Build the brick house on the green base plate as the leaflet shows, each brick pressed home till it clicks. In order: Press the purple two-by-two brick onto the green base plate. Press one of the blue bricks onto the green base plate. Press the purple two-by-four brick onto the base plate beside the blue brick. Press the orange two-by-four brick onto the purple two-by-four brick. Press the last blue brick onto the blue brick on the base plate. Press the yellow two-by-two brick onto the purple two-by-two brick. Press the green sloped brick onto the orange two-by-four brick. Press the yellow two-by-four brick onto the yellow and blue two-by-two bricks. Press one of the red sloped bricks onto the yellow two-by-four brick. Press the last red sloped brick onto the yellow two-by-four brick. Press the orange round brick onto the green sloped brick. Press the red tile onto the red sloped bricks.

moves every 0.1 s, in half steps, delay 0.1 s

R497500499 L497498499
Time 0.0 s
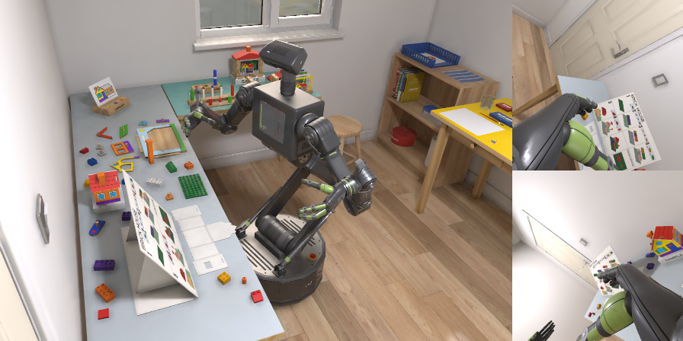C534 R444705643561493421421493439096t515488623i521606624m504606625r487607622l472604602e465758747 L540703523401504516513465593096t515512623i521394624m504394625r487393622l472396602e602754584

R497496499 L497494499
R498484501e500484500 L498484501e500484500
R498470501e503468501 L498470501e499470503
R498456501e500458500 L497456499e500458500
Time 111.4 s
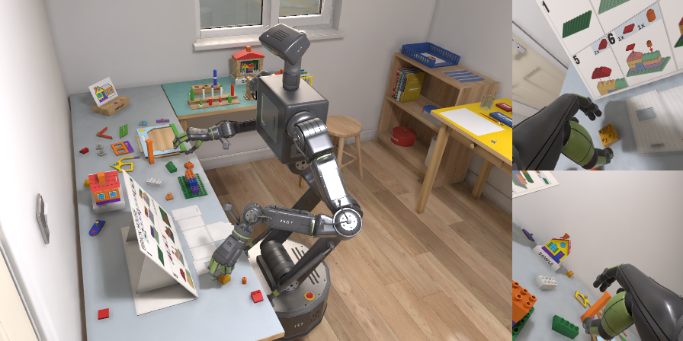C534 R420743657430571493435432467054t515512624i524581625m506581625r490540566l479539559e532728712 L477760493500600500572500569057t515489624i523417625m506416625r490460566l479461560e571714505

hold
hold
hold
R497502499 L496500501
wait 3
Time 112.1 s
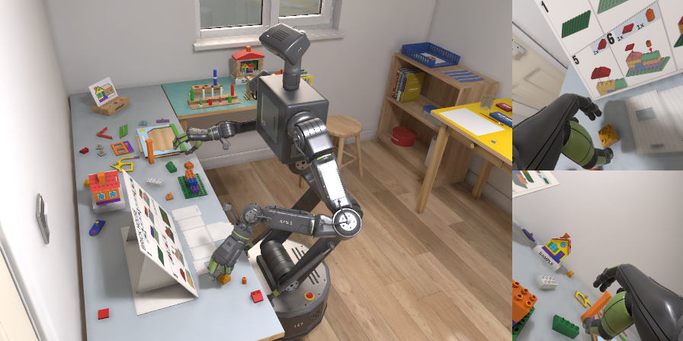C534 R420743656430571493435432467054t515512624i524581625m506581625r490540566l479539559e531728712 L476760493500600500572500569057t515489624i523417625m506416625r490460566l479461560e571715505

L500508500499498498500t500494500i500505500m500505500
L502520499
L500526500497498499500i500505500m500505500
L501528502t500496500i500505500m500505500
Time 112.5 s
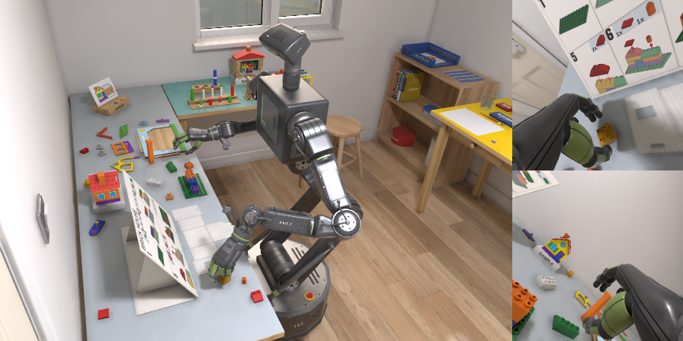C534 R420743656430571493435432467054t515512624i524581625m506581625r490540566l479539559e531728712 L477764493500600499572500570047t515484624i523422625m506421625r490460566l479461560e571716506

L500520500t500496500i500505500m500505500
L498512501i500505500m500505500
Lt500496500i500505500m500505500
Lt500496500i500505500m500505500
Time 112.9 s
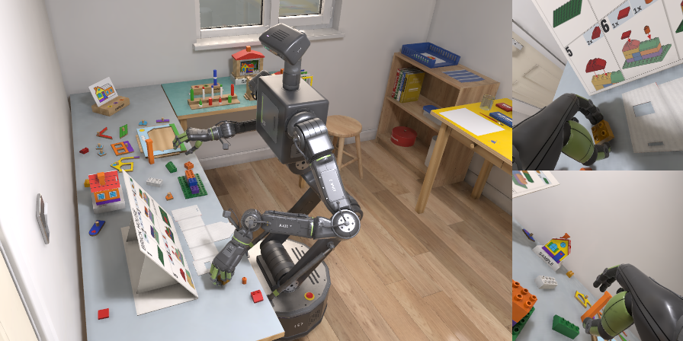C534 R420743656430571493435432467054t515512624i524581625m506581625r490540566l479539559e531728712 L477767493500600499572501570036t515480624i523429625m506428625r490460566l479461560e571718507

Lt500496500i500505500m500505500
Lt499496500i500505500m500505500
Lt499496500i500505500m500505500
Lt500499500i500501500m500501500
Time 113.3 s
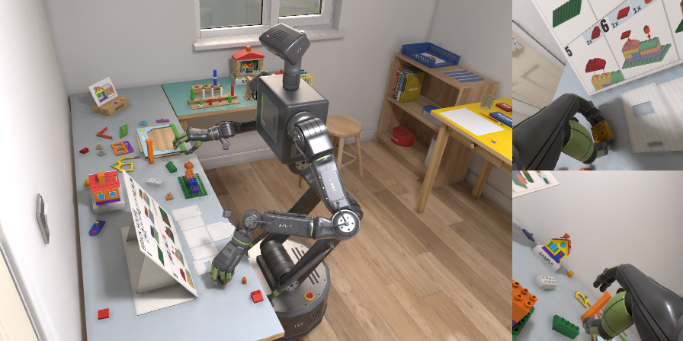C534 R420743657430571493435432467054t515512624i524581625m506581625r490540566l479539559e531728712 L477767493500600499572501570029t515477625i524433626m506433626r490460566l479461560e571718507

L500500500t501491498i500503499m500503498r500500499l500500499
Lt502483496i499506498m500506497r500500497l500500497
Lt502479494i499509497m499509496l501500497
Lr500500497
L498490501t502480494i499511497m499510496r500500497l501499497
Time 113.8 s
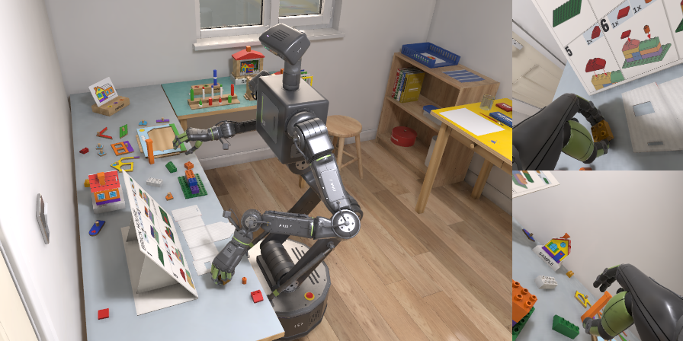C534 R420743656430571493435432467054t515512624i524581625m506581625r490540566l479539559e531728712 L477767493500600499572501570026t515475624i524434625m506433625r490460563l479461557e571718507

L498472504498500501500m500510497
L494454516495502506500r500500497l500500498
L489444537489504512500r500499497l500500498
L483448560485506517500
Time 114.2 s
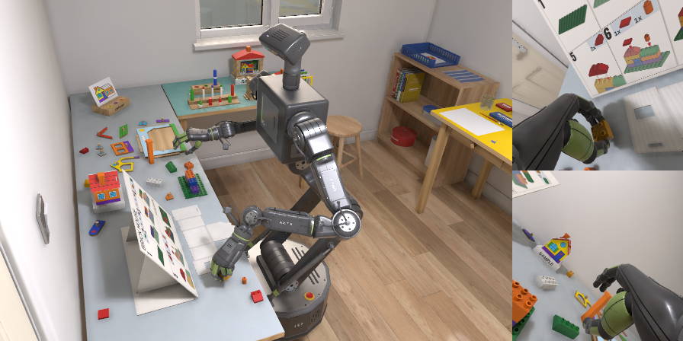C534 R420743656430571493435432467054t515512624i524581625m506581625r490540566l479539559e531728712 L476760496497600496572505569026t515475624i524434625m506433625r490460560l479460554e572717507

L477464579485508520500
L471476591488510521500r500499498l500499498
L468482598492510523500e486548546
L468484598494510523500e487546551
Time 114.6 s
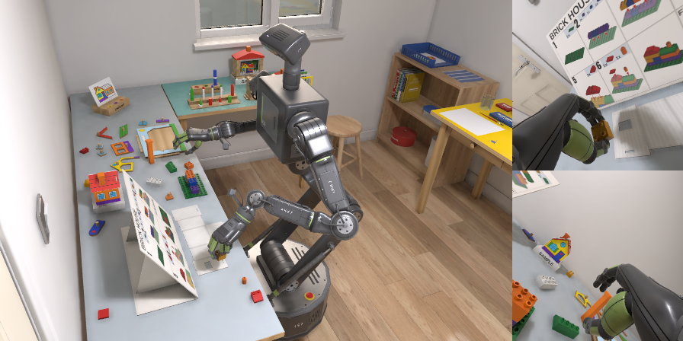C534 R420743657430571493435432467054t515512624i524581625m506581625r490540566l479539559e531728712 L471753513482597487574523563026t515475624i524434625m506433625r490458557l479459552e570726515

L468484600497510524500r499499499l500499499e487546558
L468486598500510524500e489544561
L470488597501512526500e493538563
L469490595504512524500e492534562
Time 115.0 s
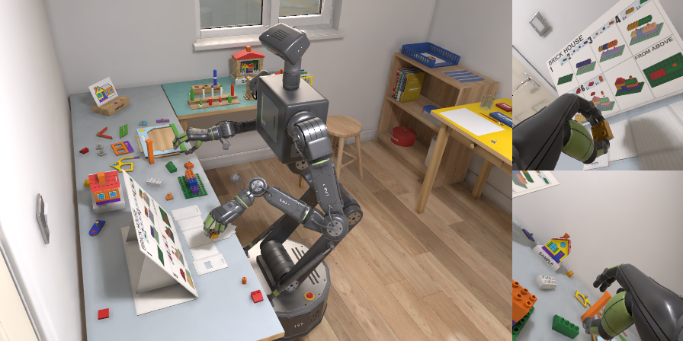C534 R420744657430571493435432467054t515512624i524581625m506581625r490540566l479539559e531728712 L463750535463592487573537557026t515475624i524434625m506433625r490458556l478458551e568736529

L469492595506512520500e485530559
L466492594509512513500e473530555
L464494596512512504500e456530555
L463496594513512494500e438530558
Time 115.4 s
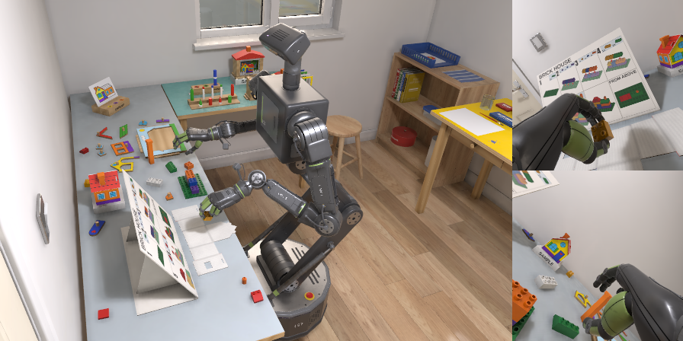C534 R420743657430571493435432467054t515512624i524581625m506581625r490540566l479539559e531728712 L457748554452587494573544552026t515475624i524434625m506433625r490458556l478458551e565741538

L462496597510512486500e426526561
L462496597508512480500e408518550
L461498598507512478500e389508526
L462500597503512476500e385500527
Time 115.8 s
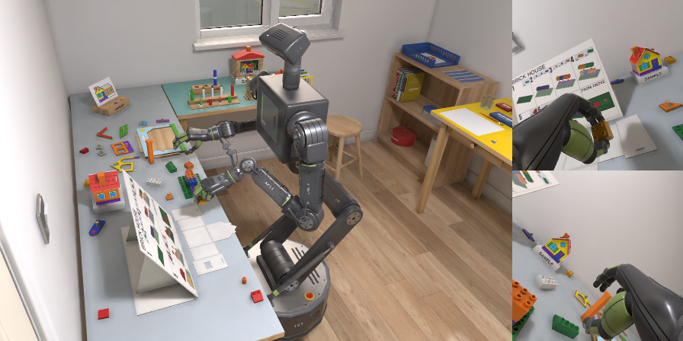C534 R420743657430571493435432467054t515512624i524581625m506581625r490540566l479539559e532728712 L449748578461592505582531549026t515475624i524434625m506433625r490458556l478458551e542746552

L462500597500512476500e395494556
L463504594498512472500e399484561
L465512590494510470500e390470542
L470522577491508470500e391462522
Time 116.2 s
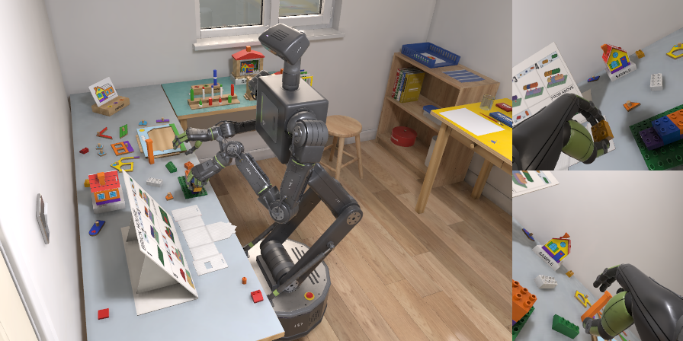C534 R419744657430571493435432467054t515512624i524581625m506581625r490540566l479539559e531728712 L442749599481598506590515541026t515475624i524434625m506433625r490458556l478458551e519743563

L476532556491508470500e411462513
L483534536493506476500e440470505
L491526516496504488500e469482497
L498516504e490494492
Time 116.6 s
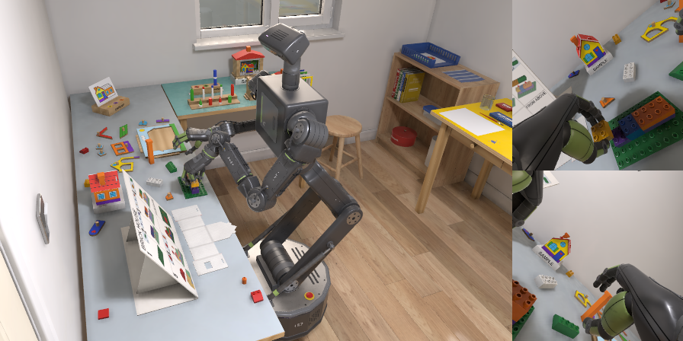C534 R419744657430571493435432467054t515512624i524581625m506581625r490540566l479539559e531728712 L438756610500600500593500537026t515475624i524434625m506433625r490458556l478458551e505737564

L501506497500500500500
L502500499
hold
hold
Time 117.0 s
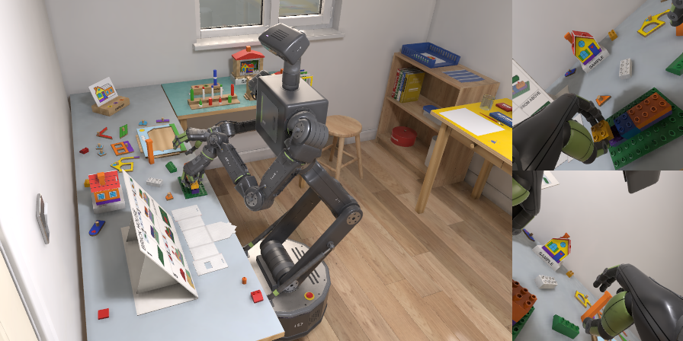C534 R419744657430571493435432467054t515512624i524581625m506581625r490540566l479539559e531728712 L438757610500600499593500537026t515475624i524434625m506433625r490458556l478458551e505736564

Lt503480495i498511497r500499500
hold
L502498496
hold
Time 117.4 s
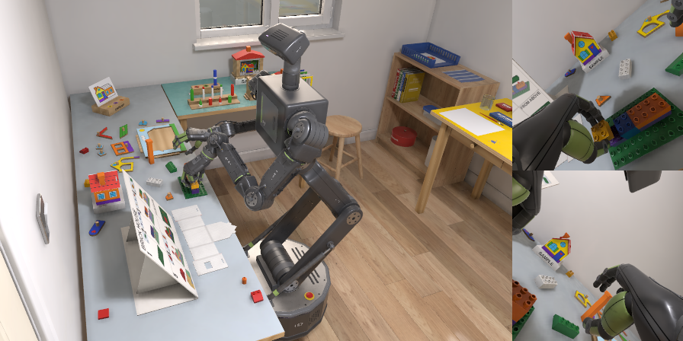C534 R419744657430571493435432467054t515512624i524581625m506581625r490540566l479539559e531728712 L438757610500600500593500537026t516475624i523434625m506434625r490457556l478458551e505736563

hold
hold
L499500503e495496496
L501502504e490494492
L499504506500502500500e487492492
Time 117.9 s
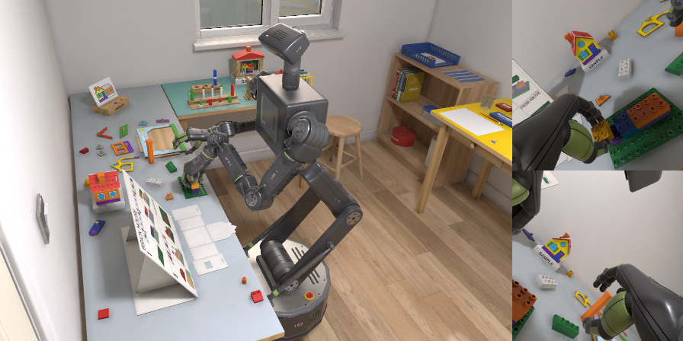C534 R419744657430571493435432467054t515512624i524581625m506581625r490540566l479539559e531728712 L438757611500600500593500536026t516475624i523434625m506434625r490457556l478458551e505736563

L498504504e488492494
L501502504e488492494
L501502504e488492494
L501504504499502498500e487492495
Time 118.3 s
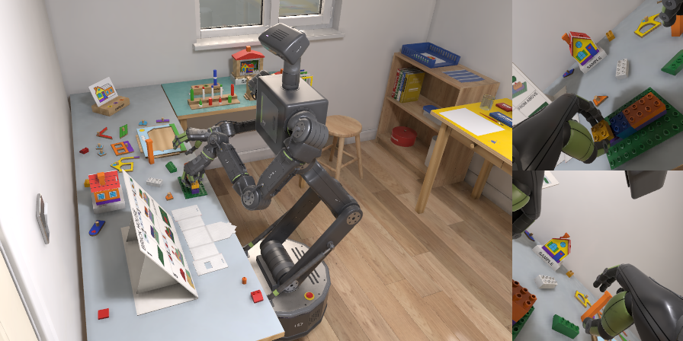C534 R419744657430571493435432467054t515512624i524581625m506581625r490540566l479539559e531728712 L438759612500600500593500536026t516475624i523434625m506434625r490457556l478458551e502734561

L499504506e487492495
L499502503e488492494
L499502503t501480494e490490492
L500504500e492492491
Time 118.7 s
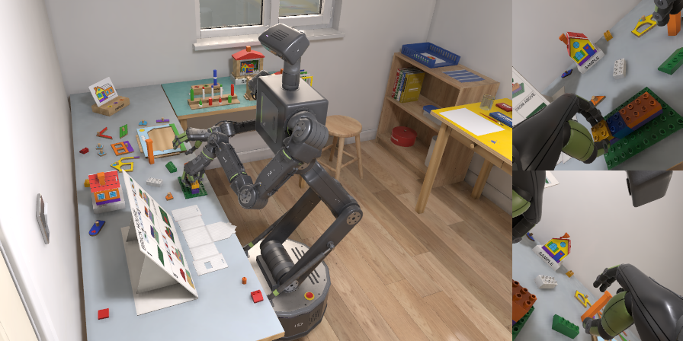C534 R419744657430571493435432467054t515512624i524581625m506581625r490540566l479539559e531728712 L437760613501600499594499535026t516475624i523434625m506434625r490457556l478458551e499732560

L502504499e492492491
L502504499500502500500e490494490
L500504500e490492490
L502504499e490492492
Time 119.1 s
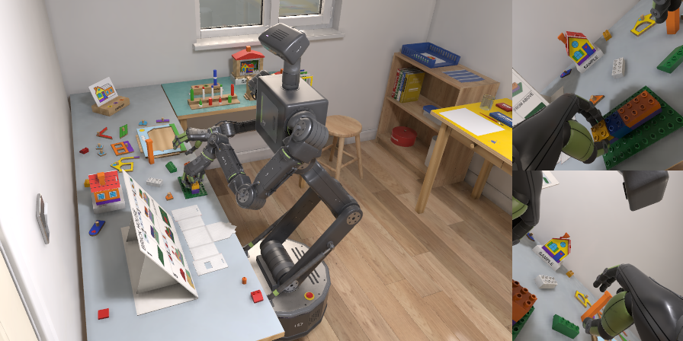C534 R419744657430571493435432467054t515512624i524581625m506581625r490540566l479539559e531728712 L437760613501600499594500534026t516475624i523434625m506434625r490457556l478458551e497731558

L502506499e493492493
Le495496496
L501506497
hold
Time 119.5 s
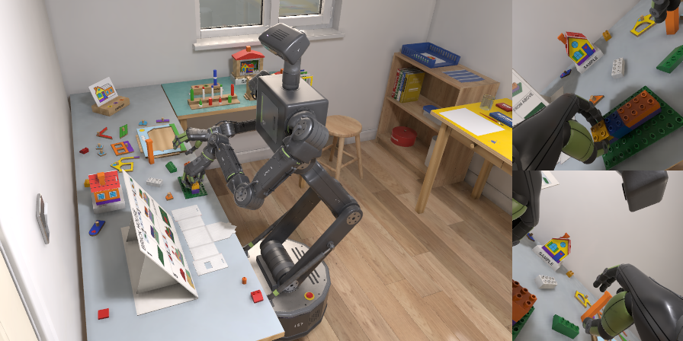C534 R420744657430571493435432467054t515512624i524581625m506581625r490540566l479539559e531728712 L437761613500600499594500534026t516475624i523434625m506434625r490457556l478458551e496730556

hold
hold
L501504497501498497500e492492496
Le485488493
L498504497
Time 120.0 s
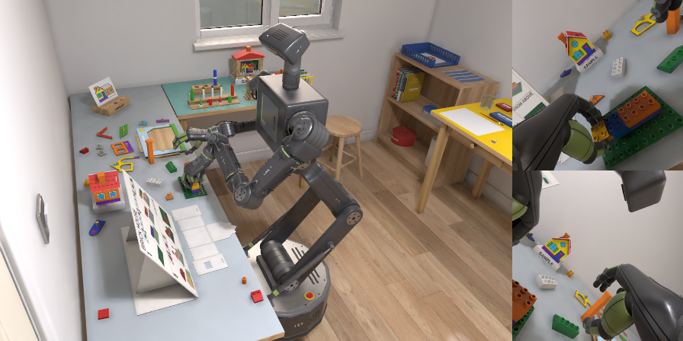C534 R419744657430571493435432467054t515512624i524581625m506581625r490540566l479539559e531728712 L437761613501600499594499535026t516476624i523434625m506434625r490457556l478458551e494728556

L498506497e491490494
L501508497e490490492
Le495494496
hold
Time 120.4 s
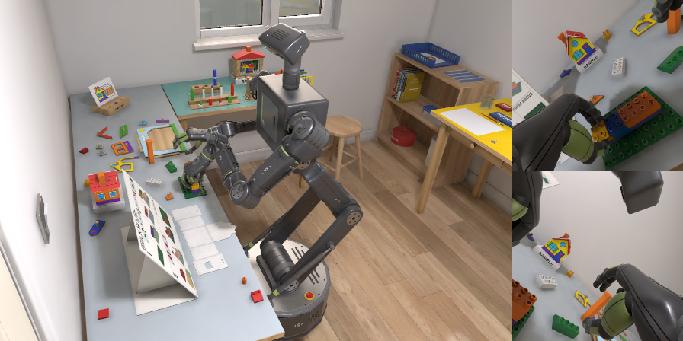C534 R420744657430571493435432467054t515512624i524581625m506581625r490540566l479539559e531728712 L437761613501600499594499535026t516476624i523435625m506435625r490457556l478458551e492726554

L501508497t500479494m500508497
hold
hold
L501506497e496498498
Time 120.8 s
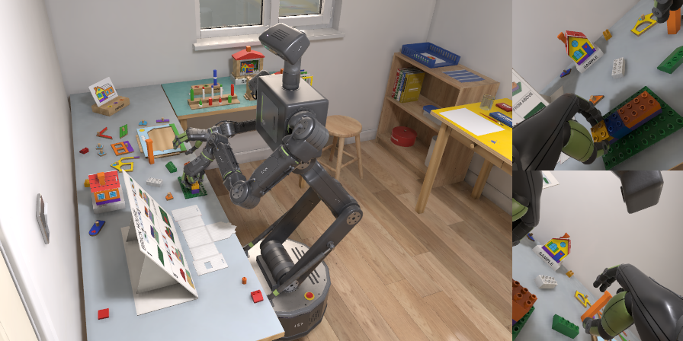C534 R420744657430571493435432467054t515512624i524581625m506581625r490540566l479539559e531728712 L437761613501600499594499535026t515476624i523435625m507435625r490457556l478458551e492726554

L501504497e492492496
Le489490495
L499504496499498498500e489488495
Le489488495
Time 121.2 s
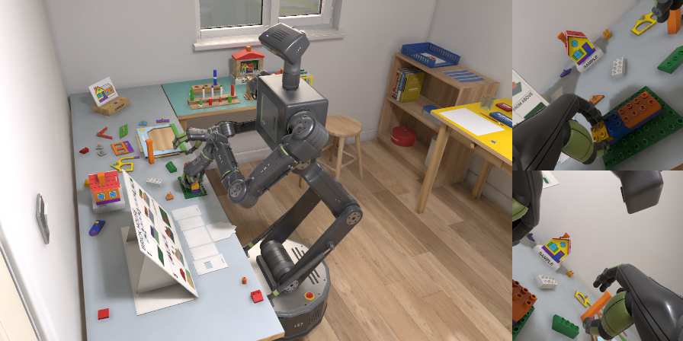C534 R419744657430571493435432467054t515512624i524581625m506581625r490540566l479539559e531728712 L437760613501600499593499536026t515476624i523435625m507434625r490457556l478458551e490724553

hold
L501506497e491490494
L501508497e490488492
Lt502479494i499509497
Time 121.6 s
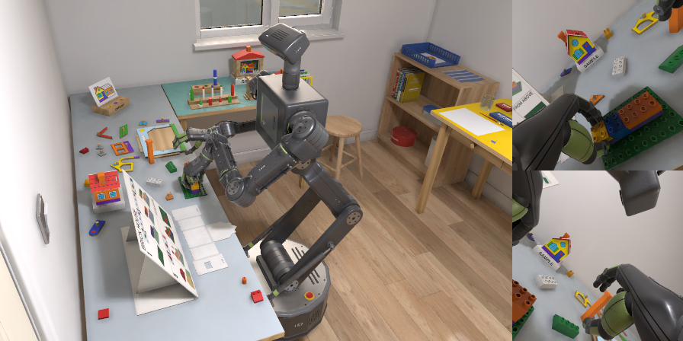C534 R420744657430571493435432467054t515512624i524581625m506581625r490540566l479539559e531728712 L437761613501600499593499536026t515476624i523435625m507434625r490457556l478458551e488722552

hold
hold
L501510497t504469490i498514496m499513496l500500501e498498497
L501514497t504464486i498517494m499515494e494494495
L501516497t504463486m499516494e494492495
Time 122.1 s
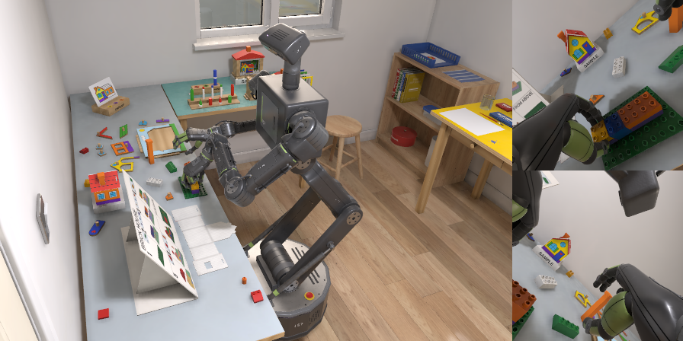C534 R420744657430571493435432467054t515512624i524581625m506581625r490540566l479539559e531728712 L437761613502600499593499536025t515475624i523435625m507435625r490457556l478458551e487720551

L501514497l501500500e495492496
L501518497501500497500
L501520497
L501520497
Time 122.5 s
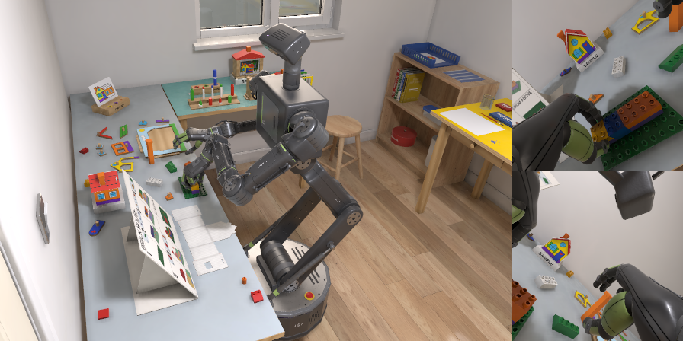C534 R420743657430571492435432467054t515512624i524581625m506581625r490540566l479539559e531728712 L437762613502600499593499536025t515476624i524436625m507435625r490457556l478458551e486719551

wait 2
Rt500494500i500506500m500506500 L501516497t503471490i498513496m499512495
Rt500482500i500518500m500518500 L501510497t501490498i499504499m500504499
L501504497t500501500i500499500m500499500
L501498497t500503500i500497500m500497500
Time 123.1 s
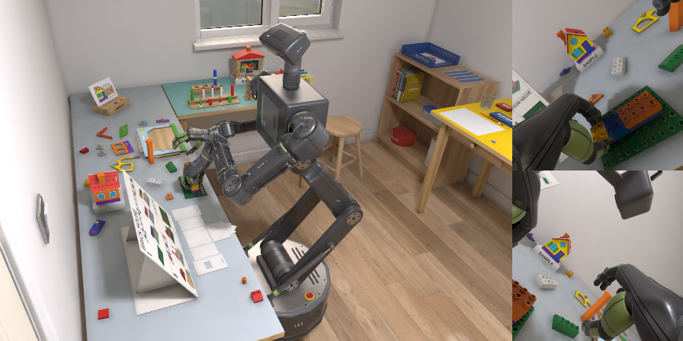C534 R420744657430571493435432467078t515501624i524594626m506594625r490540566l479539559e531728712 L437762613502600499593498536027t515477624i523435625m507435625r490457556l478458551e486719551

L502484496t500504500i500495500m500495500e488484494
L504466495501500504500t500513499i500484500m500484500r500502503l501502502e478468486
L506450488502500510500t500510500i500487501m500487501r500501503l501503503e484472477
L510444483505500518500t500506500r500502506l500502506e496484469
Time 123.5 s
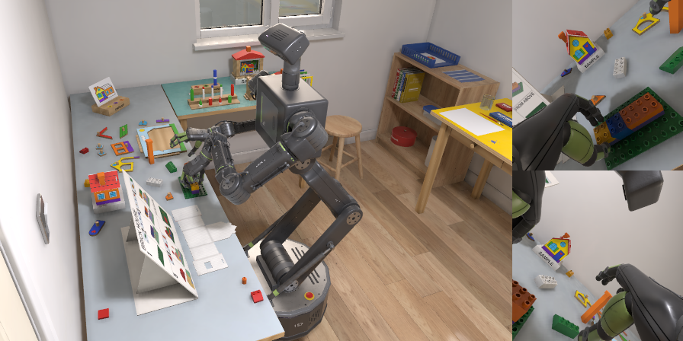C534 R419744657430571493435432467090t515494624i524599625m506599625r490540566l479539559e531728712 L437758613501600499593499536041t515483624i523427625m507427625r490457557l479459552e483716549

R499498498498504497500 L515454473507500524500t501500500r500501504
R499498498493508493500 L518470466511500529500
R494500499488516489500 L519480460510500532500t500499500r500500502l501500502e538516442
R492502498484522484500e483518483 L521484456510500532500r500500502e543518443
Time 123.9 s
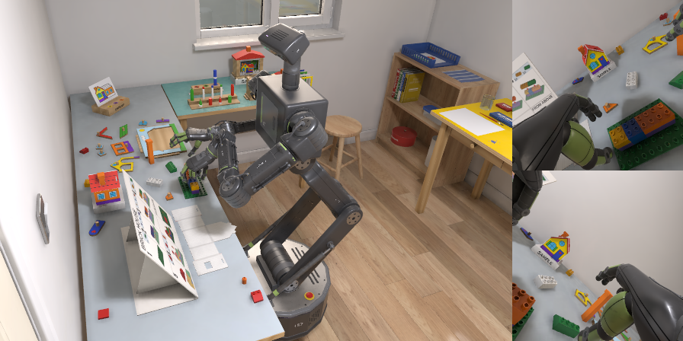C534 R419744657431572493432433470090t515494624i524599625m506599625r490540566l479539559e531729711 L439749608484599505592513537054t515488624i523419626m507419625r490459563l478461557e485714540

R490504500484524480500 L521484456510500532500r500500502l500500502e542512441
R488504501482526478500 L519486457510500532500r500500502l500500501e540506443
R487504499482528478500 L517488461510498532500e541504450
R487506499484528480500 L516490467511500529500r500501501e538502457
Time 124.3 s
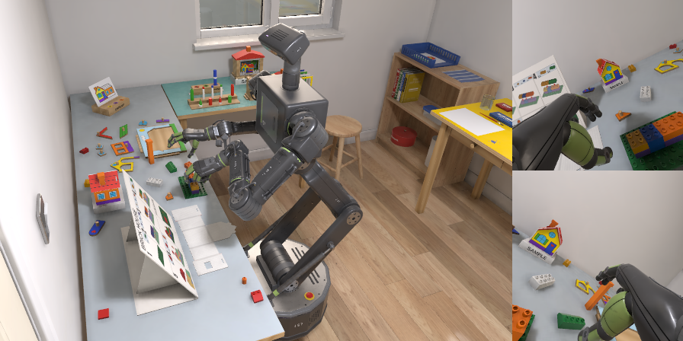C534 R417745657442581494419442495090t515494624i524599625m506599625r490540566l479539559e525735704 L442745598458590512586535538054t515488624i523419626m507419625r490459565l478461559e496717525

R487506502486528480500 L511492478509500523500
R487506502487528482500 L508496487505500514500
R487504499487530482500 L504498495502500506500
R487504499489530481500e456526443
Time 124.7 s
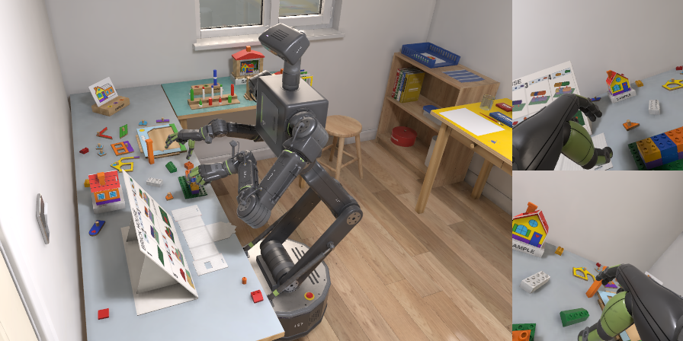C534 R415747658452588496413453515090t515494624i524599625m506599625r490540566l479539559e520740696 L444743594446583517580544540054t515488624i523419626m507419625r490460566l478461559e500717521

R486504500491530480500e445518460
R487506502491530480500e437512473
R487506502492532481500e436510474
R487506502492532481500e434506475
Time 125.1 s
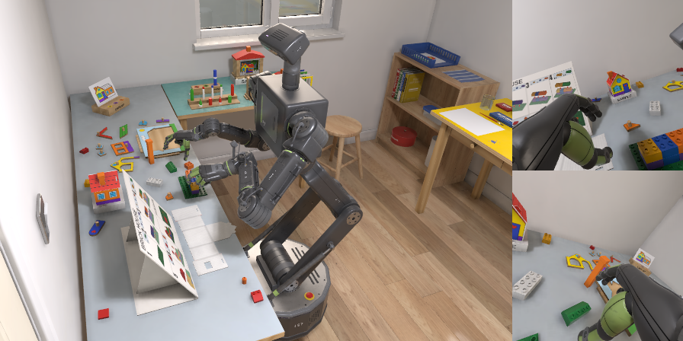C534 R412749658466594498414470541090t515494624i524599625m506599625r490540566l479539559e506745685 L444744594445582517580545540054t515488624i523419626m507419625r490460566l479461559e500717520

R486504500493532483500e433502474
R486504500495532482500e437500466 L502498499
R488504501496534481500e436494471
R488506501497532482500e440492473
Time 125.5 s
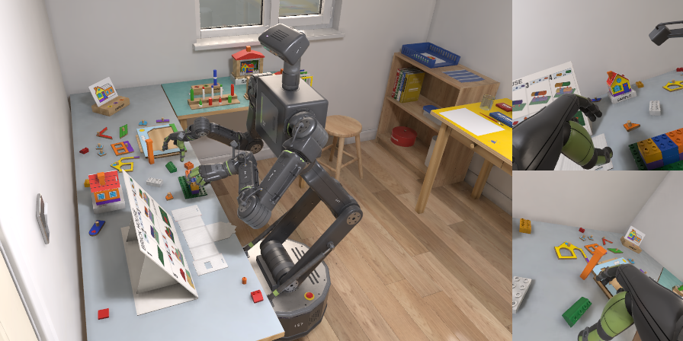C534 R409750658479598500424484562090t515494624i524599625m506599625r490540566l479539559e492745679 L444743594445582517580545540054t515488624i523419626m507419625r490460566l479461559e500717520

R487510502497532482500e448494463
R488516501499532481500e456494455
R491526501501532484500e469494458
R493534500501526487500e480496468
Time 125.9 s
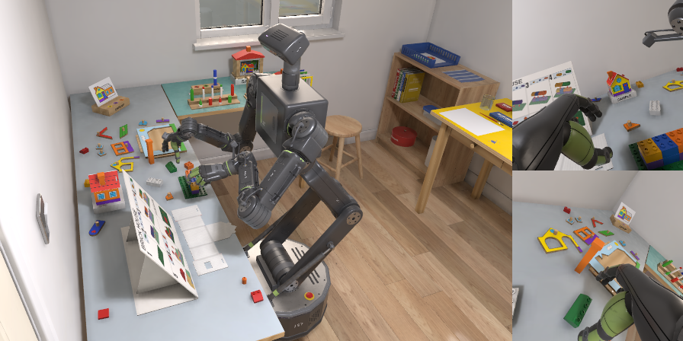C534 R406754659492600502439494579090t515494624i524599625m506599625r490540566l479539559e483744670 L444743594445582517580545540054t515488624i523419626m507419625r490460566l479461559e500717520

R497530499500516490500e492498481
R500520500499508496500
R501510502500504500500
hold
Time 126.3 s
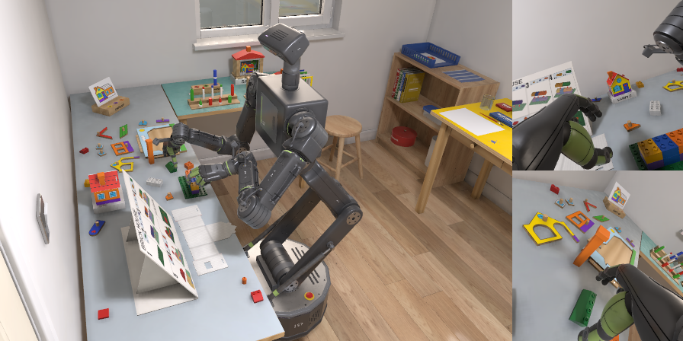C534 R406759659498600503448497586090t515494624i524599625m506599625r490540566l479539559e482743668 L444743594445582517580545540054t515488624i523419626m507419625r490460566l479461559e500717520

hold
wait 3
R504496499
hold
hold
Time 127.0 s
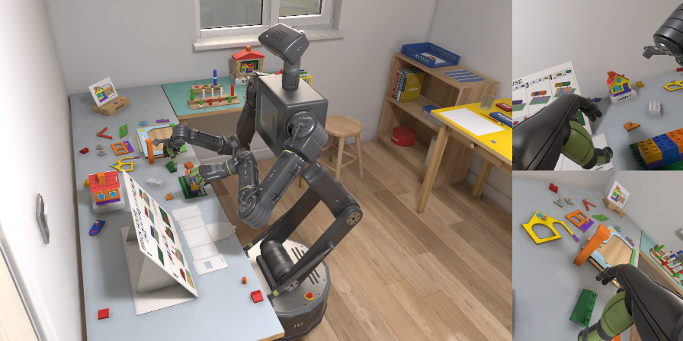C534 R406760659498600503449497586090t515494624i524599625m506599625r490540566l479539559e482744668 L444743594446582517580545540054t515488624i523419626m507419625r490460566l479461559e500717520

hold
R503508498500498500500t500507500i500495500m500494500
R503518498500496500500
R503524498t500506500i500495500m500494500
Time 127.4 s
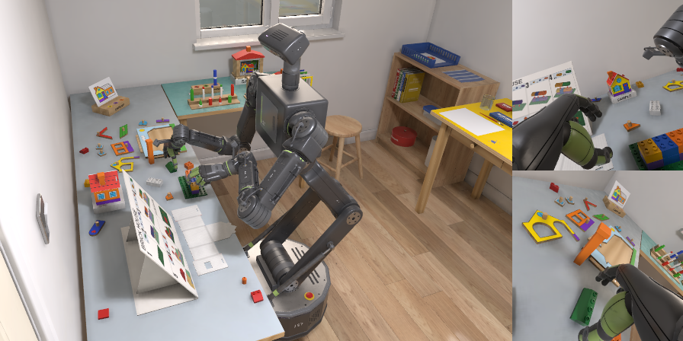C534 R406761659498600503448497585082t515498624i524596625m506596625r490540566l479539559e483744668 L444743594445582517580545540054t515488624i523419626m507419625r490460566l479461559e500717520

R503524498501498502500t500506500i500495500m500495500
R502518499t500507500i500495500m500495500
R503508501t500506500i500495500m500495500
R501502502t500506500i500495500m500495500
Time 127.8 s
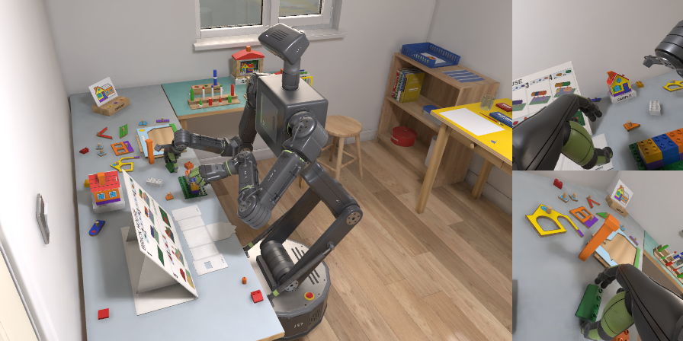C534 R406766658498600504447496585066t515507624i524589625m506588625r490540566l479539559e485744668 L444743594446582517580545540054t515488624i523419626m507419625r490460566l479461559e500717520

Rt500505500i500495500m500495500
Rt500505500i500495500m500495500
Rt500501500i500499500m501500500
Rt501509500i500497500m500497500r500500499l500500499
Rt501518499i499493500m500493499r500500497l500500497
Rt501522498i499490500m500490499
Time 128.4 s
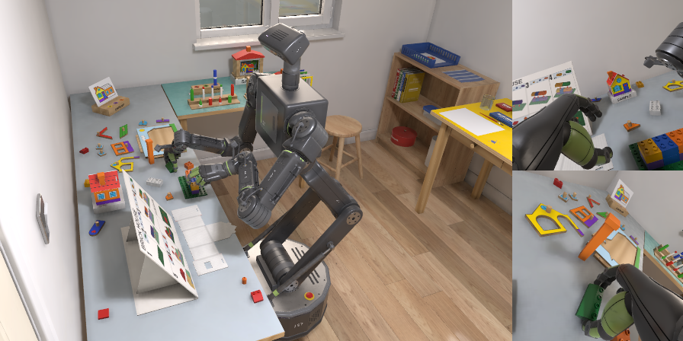C534 R406766658498600503447496585061t515509624i524585625m506585625r490540566l479539559e486745668 L444743594445582517580545540054t515488624i523419626m507419625r490460566l479461559e500717520

Rr500500497l501501497
R502494499t501521497i499488499m500489498r500500497
R503480498500498500500r500500497l501501498
R503462498499494503500r500500497l500500498
